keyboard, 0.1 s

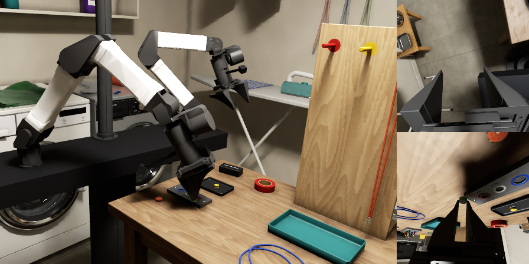R 14 451 868, 51 86 -4, 8 0 100, 14. L 180 301 1350, 40 91 -9, -76 28 -59, 75. Camera 493, 2 30 95, 100 -6 0

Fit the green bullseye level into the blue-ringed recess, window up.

R> a8 w17 x4
